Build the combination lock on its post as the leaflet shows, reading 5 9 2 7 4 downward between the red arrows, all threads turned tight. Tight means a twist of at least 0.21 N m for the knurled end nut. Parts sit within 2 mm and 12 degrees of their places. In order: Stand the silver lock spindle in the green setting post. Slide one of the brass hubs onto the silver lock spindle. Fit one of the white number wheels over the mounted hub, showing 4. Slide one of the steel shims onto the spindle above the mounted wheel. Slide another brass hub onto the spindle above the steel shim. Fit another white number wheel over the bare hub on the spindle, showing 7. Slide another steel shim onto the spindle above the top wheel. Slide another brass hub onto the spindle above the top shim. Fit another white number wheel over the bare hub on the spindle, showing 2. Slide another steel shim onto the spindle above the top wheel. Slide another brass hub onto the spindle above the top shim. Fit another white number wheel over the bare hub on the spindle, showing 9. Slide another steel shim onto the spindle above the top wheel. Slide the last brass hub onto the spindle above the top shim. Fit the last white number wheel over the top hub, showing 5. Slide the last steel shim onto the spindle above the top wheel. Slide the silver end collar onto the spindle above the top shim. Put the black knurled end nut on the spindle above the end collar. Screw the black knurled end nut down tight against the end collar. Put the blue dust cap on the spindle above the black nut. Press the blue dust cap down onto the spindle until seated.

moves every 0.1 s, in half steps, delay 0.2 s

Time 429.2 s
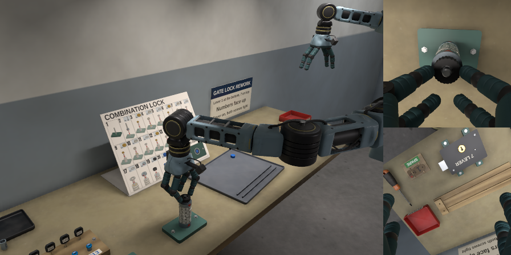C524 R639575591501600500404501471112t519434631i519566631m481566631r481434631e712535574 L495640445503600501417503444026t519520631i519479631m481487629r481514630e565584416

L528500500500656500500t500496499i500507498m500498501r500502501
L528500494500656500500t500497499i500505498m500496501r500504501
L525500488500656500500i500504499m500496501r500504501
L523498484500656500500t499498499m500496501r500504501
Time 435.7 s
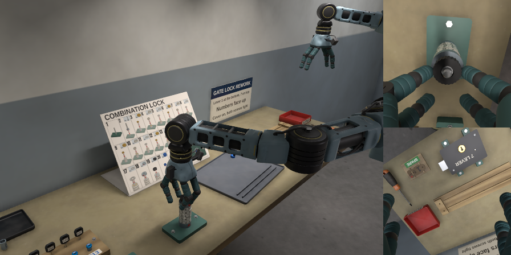C524 R639575591501600500404501471112t519434631i519566631m481566631r481434631e712535574 L495641437500600500575500433028t519522631i519478631m481479631r481522631e567586413

L495498514500596502500t500493498i500511497m500509498r500492498
L493498520500632502500t500489496i500516494m500514495r500487495
L496498524500650502500t500489496i500517494r500488495e487498521
L500498528500658500500t500488496i500518493m500509496r500490496
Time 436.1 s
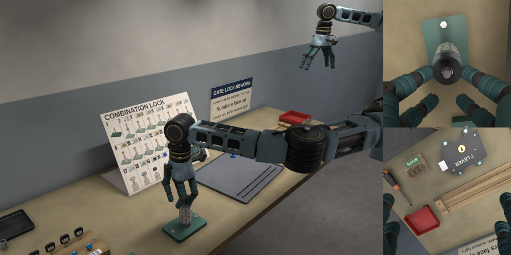C524 R639575591501600500404501471112t519434631i519566631m481566631r481434631e712535574 L493641439500600500543500410026t519521631i519479631m481487629r481514629e567587414

L506496528500660500500i500518494r500495499
L512498525500660500500r500498500
L518498523500660502500m500502500
L523498521500660502500
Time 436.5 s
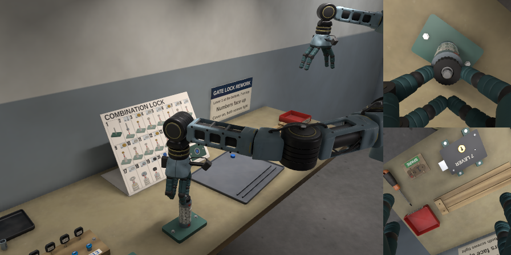C524 R639575591501600500404501471112t519434631i519566631m481566631r481434631e712535574 L493641443500600500459501409025t519521631i519480631m481493626r481507626e566587416

L527496516500660500500
L529498510500660500500
L530498504500660500500t500489497i500516495m500501500r500499500
L530498498500660500500i500515495m500500499r500501500
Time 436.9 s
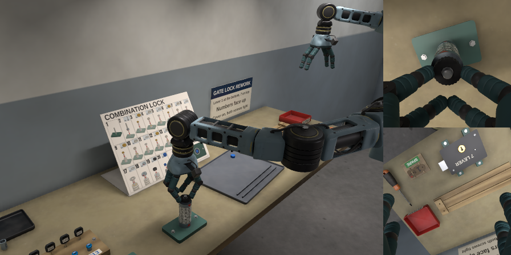C524 R639575591501600500404501471112t519434631i519566631m481566631r481434631e712535574 L497641446500600500404500473025t519521631i519480631m481494627r481507627e567586414

L530498492500660500500t500490497m500499500
L527498486500660500500i500514495r500501500
L523498482500660500500
L519498477500660500500t500489497i500516495m500501500r500499500
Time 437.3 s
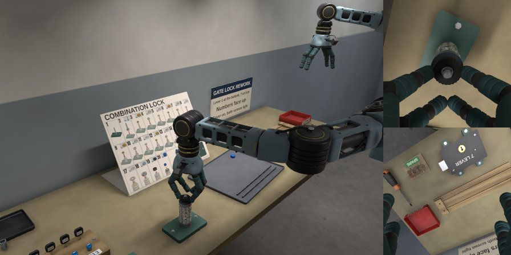C524 R639575591501600500404501471112t519434631i519566631m481566631r481434631e712535574 L501641445500600500418500557025t519521631i519480631m481493627r481508627e569586410

L512498475500660500500i500516494
L508498473500660500500r500498499
L502498472500660500500r500499500
L496498474500660500500t500490497i500515495m500499500r500501500
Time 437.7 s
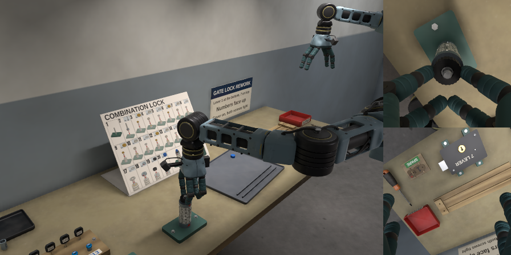C524 R639575591501600500404501471112t519434631i519566631m481566631r481434631e712535574 L503641442500600500492500600025t519521631i519479631m481493627r481508627e571585406

L490498477500660500500t500491497i500514495
L485498479500660500500t500491498r500502501
L481498483500660500500
L477498489500660500500t500490497i500515495r500499500
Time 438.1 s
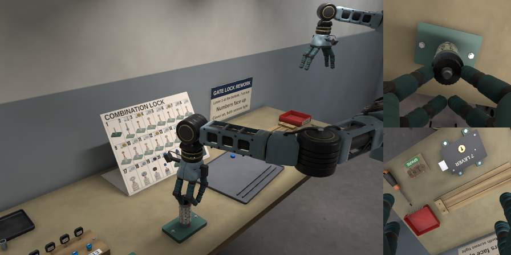C524 R639575591501600500404501471112t519434631i519566631m481566631r481434631e712535574 L501641438500600500571500570025t519521631i519479631m481492627r481509627e571585406

L478498493500654500500e485502523
L484498497500612500500t500491498i500513496m500499501r500501500
L492498499500566502500i500512496m500498501
Lt500492498r500502501
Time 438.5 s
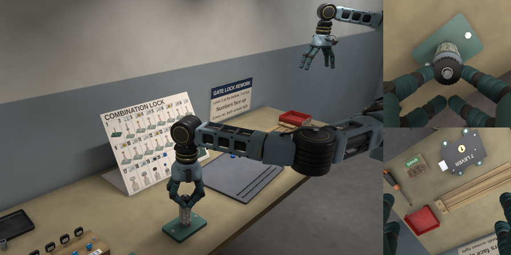C524 R639575591501600500404501471112t519434631i519566631m481566631r481434631e712534574 L498641436501600500600499496025t519521631i519480631m481492627r481509627e569585409

Li500511497m500498501r500502501
Lt500493498i500510497m500498501r500502501
Lm500498501r500502501
Lt500495499i500507498
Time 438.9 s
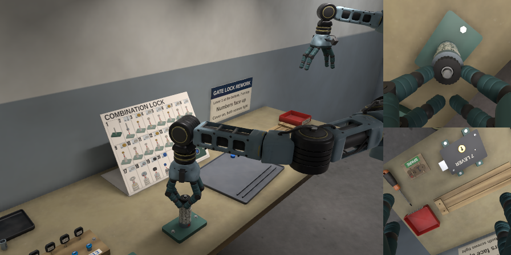C524 R639575591501600500404501471112t519434631i519566631m481566631r481434631e712534574 L497641436500600500599500484026t519521631i519479631m481489629r481512629e569585409

L502498500500498500500t500498500i500503500m500500499r500500499
L504498500500490500500t500501500i500499500r500500499
L512498501500450500500t500503500i500497500m500498500r500502500
L520498503500402500500t500505500i500495500m500495501r500505501
L524498504500366500500t500505500i500495500m500489502r500510502
L527496508500350500500t500502499i500498499m500488502r500511502
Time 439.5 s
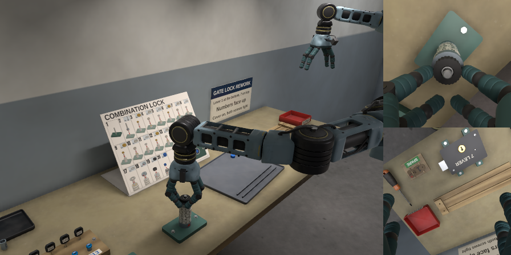C524 R639575591501600500404501471112t519434631i519566631m481566631r481434631e712534574 L498641436500600500600500498030t519523632i519477632m481489628r481513628e570585408

L525496514500344500500m500490502r500509502
L523498519500340500500
L518498523500340500500r500503501
L512498525500338500500
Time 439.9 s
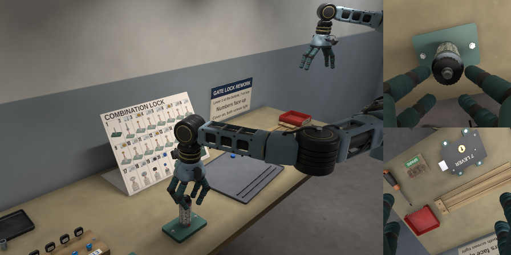C524 R639575591501600500404501471112t519434631i519566631m481566631r481434631e712534574 L501641438500600500571500571036t519526631i519474631m481477630r481523630e571584406

L506498528500340500500m500499500
L502498526500338500500r500501500
L496498524500340500500
L489498523500340500500
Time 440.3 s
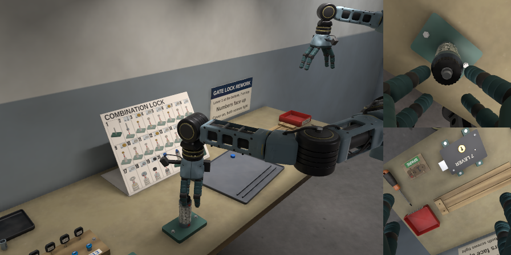C524 R639575591501600500404501471112t519434631i519566631m481566631r481434631e712534574 L503641442500600500480500598036t519526631i519474631m481475631r481525631e571585407

L485498519500340500500e484504525
L481498515500340500500
L479496509500338502500
L478496503500338502500
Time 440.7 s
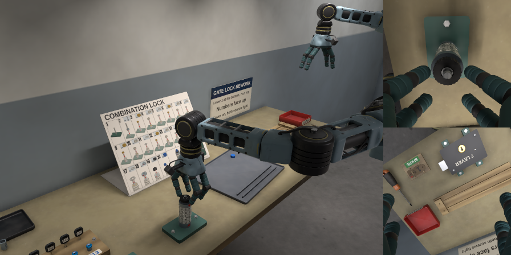C524 R639575591501600500404501471112t519434631i519566631m481566631r481434631e712534574 L501641445501600500417501556036t519526631i519474631m481475631r481526631e568586411

L478498497500340500500
L478498493500340500500
L479498487500340500500
L483498483498340500500
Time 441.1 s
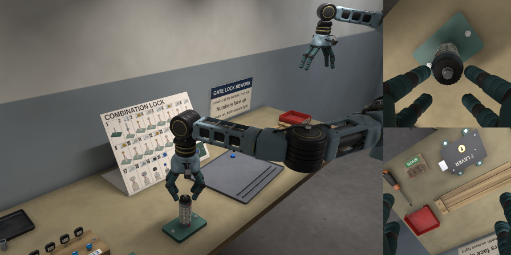C524 R639575591501600500404501471112t519434631i519566631m481566631r481434631e712534574 L497641446500600501404501471036t519526631i519474631m481475631r481526631e567586415

L489498479498340500500
L494498474500340500500
L500498474500340500500
L504496474500340500500
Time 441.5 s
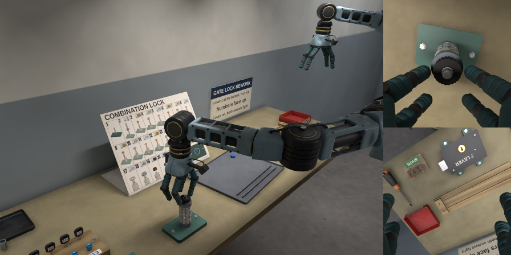C524 R639575591501600500404501471112t519434631i519566631m481566631r481434631e712534574 L493641443500600500461500408036t519526631i519474631m481475631r481526631e566587416

L510496475500340500500
L513496477500348500500
L513498483500388500500
L509498491500434500500
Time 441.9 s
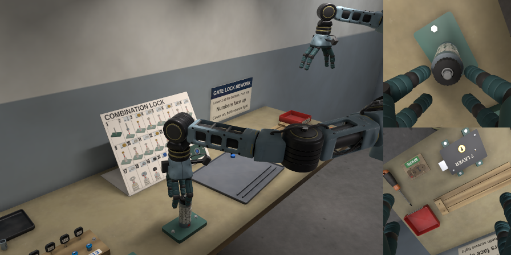C524 R639575591501600500404501471112t519434631i519566631m481566631r481434631e712534574 L494641439500600500546500411036t519526631i519474631m481475631r481526631e567587414

hold
hold
hold
hold
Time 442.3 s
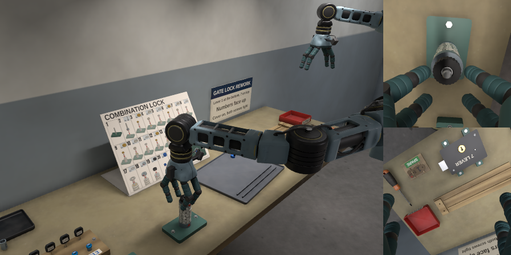C524 R639575591501600500404501471112t519434631i519566631m481566631r481434631e712534574 L495641437500600500576500435036t519526631i519474631m481475631r481526631e567586413

Lt500496500i500504500m500504500r500495500
hold
Lt500496500m500504500r500495500
L502498500500508502500t500496500i500504500m500504500r500496500
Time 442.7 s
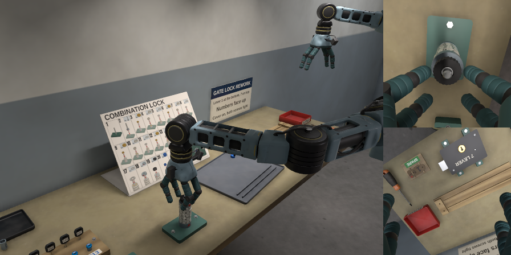C524 R639575591501600500404501471112t519434631i519566631m481566631r481434631e712534574 L495641437500600500576500435031t519523631i519477631m481477631r481523631e568586413

L498498506500550502500t500499500
L493498512500598500500t500498500r500497499
L493498520500634500500t500495498i500509497m500508497r500491497
L496498524500650500500t500490497i500516495m500513495r500486495
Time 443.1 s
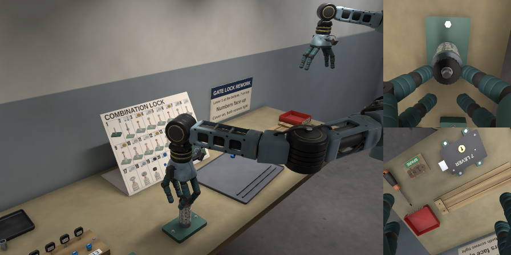C524 R639575591501600500404501471112t519434631i519566631m481566631r481434631e712534574 L494641439500600500553500415028t519522631i519478631m481481631r481518631e567587413

L500498526500658500500i500516495m500513495r500487495
L506498526500660502500t500489497i500516495m500510497r500490496
L512498525500662502500r500495498
L518498523500662502500m500503499
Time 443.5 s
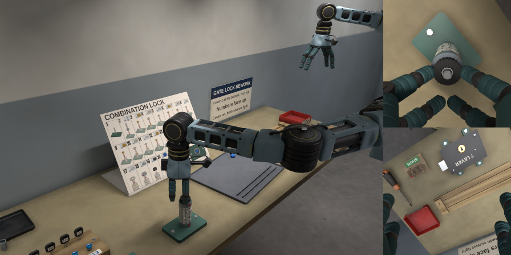C524 R639575591501600500404501471112t519434631i519566631m481566631r481434631e712534574 L493641443500600500471500404025t519521630i519480631m481493627r481506626e566588416

L521498519500660500500
L525498514500660500500
L527498508500660500500
L528498504500662500500
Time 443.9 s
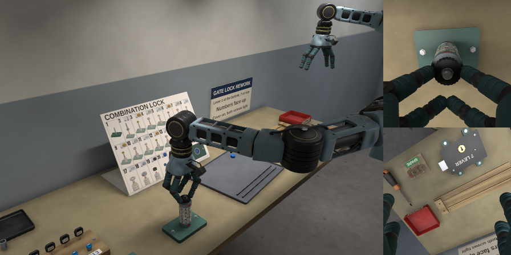C524 R639575591501600500404501471112t519434631i519566631m481566631r481434631e713534574 L496641445500600500412500452025t519521630i519480631m481493627r481506626e566587415

L530498498500662500500
L528498492500662500500
L525498486500660500500
L523498482500660500500
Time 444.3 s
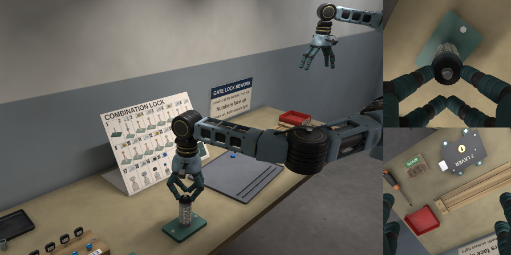C524 R639575591501600500404501471112t519434631i519566631m481566631r481434631e712534574 L500641445500600500412500548025t519520630i519480631m481493627r481506626e568587411

L519498479500660500500
L514498475500660500500
L508498473500662500500
L502498474500662500500t499490497i500515495m500502499r500498499
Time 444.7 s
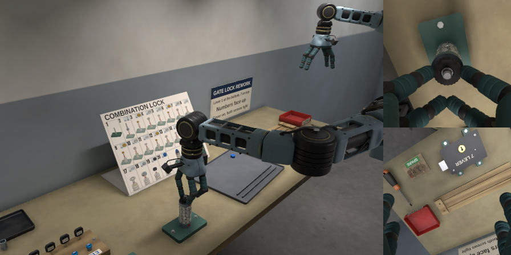C524 R639575591501600500404501471112t519434631i519566631m481566631r481434631e712534574 L502641443500600500470500595025t519520630i519480631m481493627r481506626e571585407

L496498474500662500500
L490498477500660500500
L487498481500660500500
L483498483500662500500
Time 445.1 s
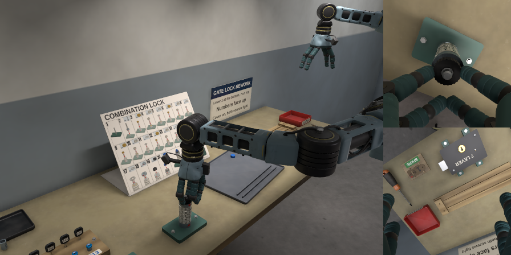C524 R639575591501600500404501471112t519434631i519566631m481566631r481434631e712534574 L502641439500600500555500584025t518520630i519480631m481493627r481506626e571584406

L479498489500662500500
L480498493500654500500e485504521
L484498497500612500500
hold
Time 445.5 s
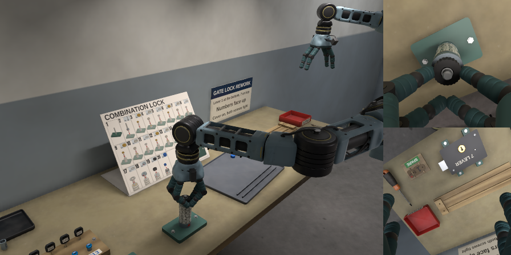C524 R639575591501600500404501471112t519434631i519566631m481566631r481434631e712534574 L498641436500600500599500512025t518520630i519479631m481493627r481506626e570586408

L498498500500528502500
hold
hold
hold
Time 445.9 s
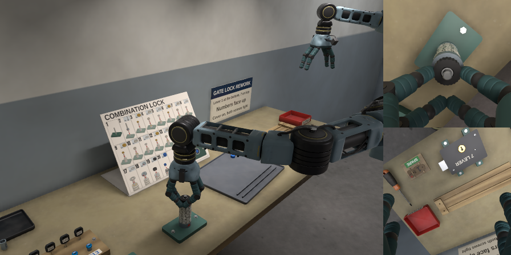C524 R639575591501600500404501471112t519434631i519566631m481566631r481434631e712534574 L497641436500600500599500484025t518520630i519480631m481493627r481506626e569585409

Lt500493498i500512496
L504498500500490500500t500498499i500504499m500501500r500499500
L512498499500450500500t500501500i500499500m500499500r500501500
L520498501500402500500t500503500i500497500m500497500r500503500
L524498504500366500500t500505500i500495500m500495500r500505500
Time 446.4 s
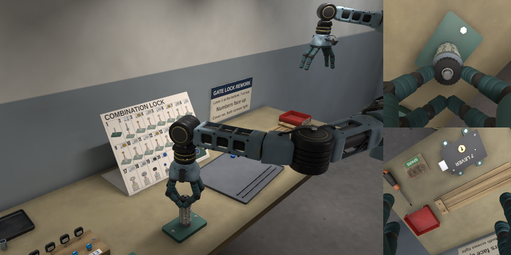C524 R639575591501600500404501471112t519434631i519566631m481566631r481434631e712534574 L497641436500600500600500490027t518522631i519479631m481492627r481507627e569585409

L527498508500348500500t500505500i500495500m500488502r500513502
L525498512500342500500t500502500i500497500m500487503r500514503
L521498519500340500500i500499500m500488503r500512503
L517496521500340500500r500508502
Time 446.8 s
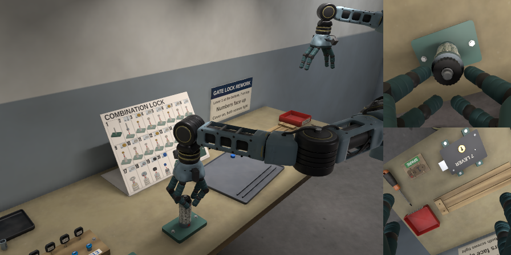C524 R639575591501600500404501471112t519434631i519566631m481566631r481434631e712534574 L501641437500600500578500562037t518527631i519474631m481483628r481517628e571584406

L512498523500340500500i500501500m500495501
L506498526500340500500m500497501r500503501
L502498526500338500500
L496498524500338500500
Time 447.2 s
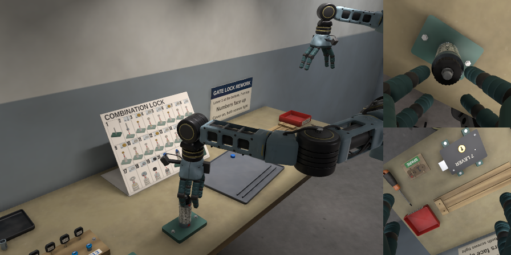C524 R639575591501600500404501471112t519434631i519566631m481566631r481434631e712534574 L503641441500600500491500600036t518526631i519474631m481475631r481525630e571585406

L491498523500338500500
L485498519500340500500
L481498515500340502500
L479496509500340502500e484504527
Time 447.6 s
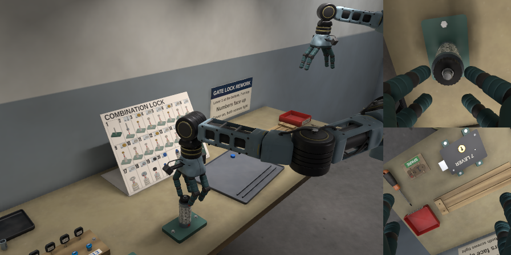C524 R639575591501600500404501471112t519434631i519566631m481566631r481434631e712534574 L501641445501600500417501556036t518526631i519474631m481474631r481525631e569586410

L478498505500340502500e486502527
L478498497500340500500
L478498493500340500500
L481498487500338500500
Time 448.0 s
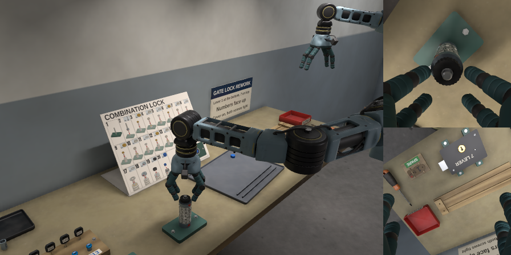C524 R639575591501600500404501471112t519434631i519566631m481566631r481434631e712534574 L497641446500600500401500483036t518526631i519474631m481474631r481526631e567587414

L485498483500338500500
L489498479500340500500
L492498476500340500500
L498498474498340500500
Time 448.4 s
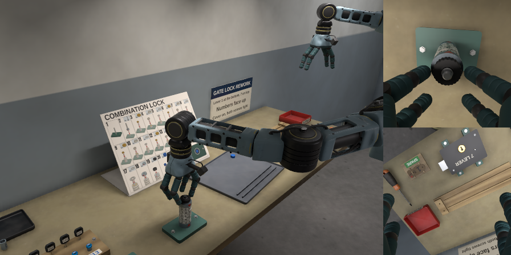C524 R639575591501600500404501471112t519434631i519566631m481566631r481434631e712534574 L494641443500600501451501413036t518526631i519474631m481474631r481526631e566588416

L504498474498340500500
L510496475500340500500
L515496477500348502500
L513498483500388500500
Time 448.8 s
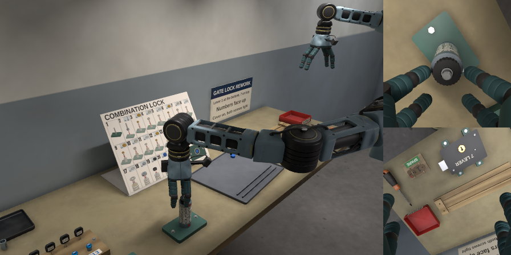C524 R639575591501600500404501471112t519434631i519566631m481566631r481434631e712534574 L494641440500600500536500407036t518526631i519474631m481474631r481526631e566588415

L509498491500436500500
L506498496500472500500
hold
hold
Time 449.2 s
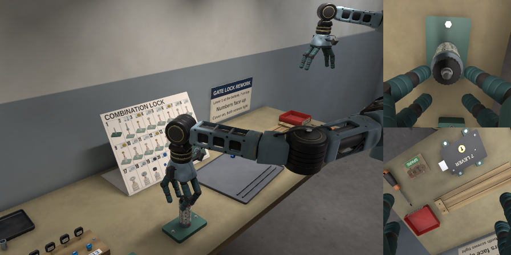C524 R639575591501600500404501471112t519434631i519566631m481566631r481434631e712534574 L495641437500600500575500434036t518526631i519474631m481474631r481526631e568587413

hold
Lt500496500i500505500m500505500r500496500
hold
Lt500496500r500496500
L502498502500508500500t500496500i500499500m500504500r500496500
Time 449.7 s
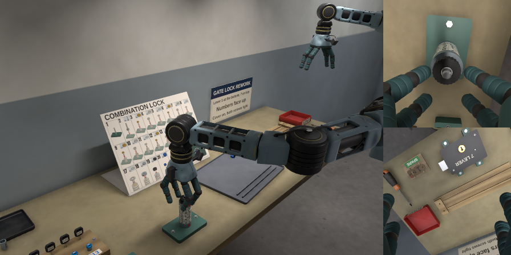C524 R639575591501600500404501471112t519434631i519566631m481566631r481434631e712534574 L495641437500600500576500435032t518524631i519476631m481476631r481524631e568587412

L498498506500548500500t500498500i500501500m500501500r500499500
L493498514500596500500t500497499i500507498m500506498r500495498
L491498521500634500500t500494498i500514496m500511496r500489496
L494498524500652500500t500491497i500518494m500515495r500486495
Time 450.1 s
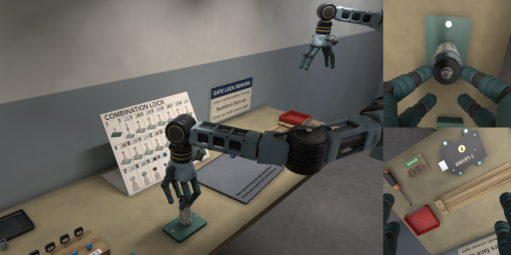C524 R639575591501600500404501471112t519434631i519566631m481566631r481434631e712534574 L494641438500600500567500426028t518521631i519477631m481480631r481520631e567587414

L500498526500658500500t500490497i500516495m500511496
L506498526500660500500t500489497i500517495m500507498r500492498
L512498525500660500500r500496499
L516498523500660500500
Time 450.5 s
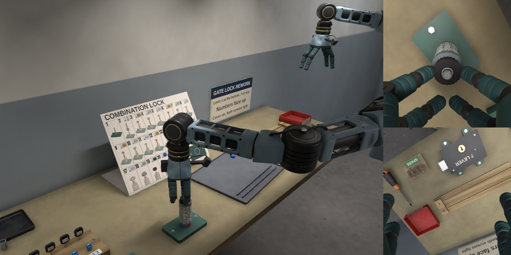C524 R639575591501600500404501471112t519434631i519566631m481566631r481434631e712534574 L493641442500600500481500402025t518521630i519479631m481494626r481507626e566588417

L521498519500660500500i500517494
L525498516502660500500
L527498510502662500500
L528498504502662500500
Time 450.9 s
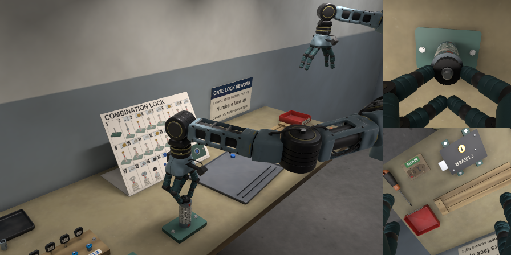C524 R639575591501600500404501471112t519434631i519566631m481566631r481434631e712534574 L495642445500600500418500442025t518521631i519479631m481494627r481507626e566588415

L530498498500660500500t500490497i500516494m500502499r500499499
L530498494500660500500
L527498488500660500500
L523498482500662500500
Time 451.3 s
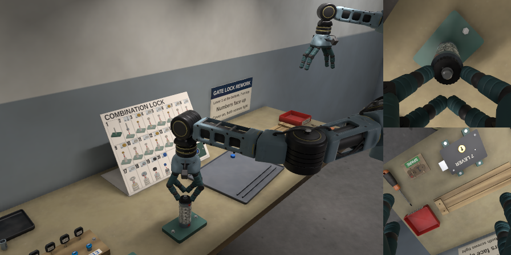C524 R639575591501600500404501471112t519434631i519566631m481566631r481434631e712534574 L499641446500600500404500527025t518521631i519479631m481494627r481507626e568587411

L519498479500662500500
L514498475500660500500
L508498475500660500500
L502498474500660500500
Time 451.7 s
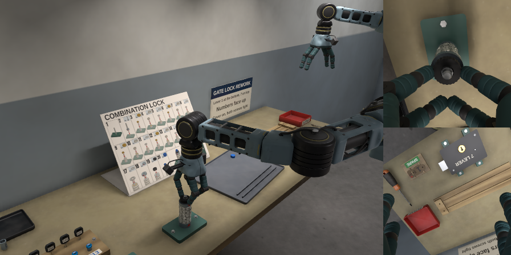C524 R639575591501600500404501471112t519434631i519566631m481566631r481434631e712534574 L503642443500600500470500595025t518521631i519479631m481494627r481508626e571585407

L496498474500662500500
L490498477500662500500
L487498481500662500500
L483498485500662500500e491502513
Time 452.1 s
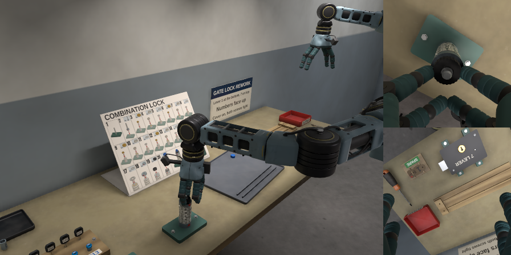C524 R639575591501600500404501471112t519434631i519566631m481566631r481434631e712534574 L502642439500600500545500589025t518521630i519479631m481494627r481508626e571585406

L479498489500662500500e487502517
L480498493500654500500
L484498499500612500500
hold
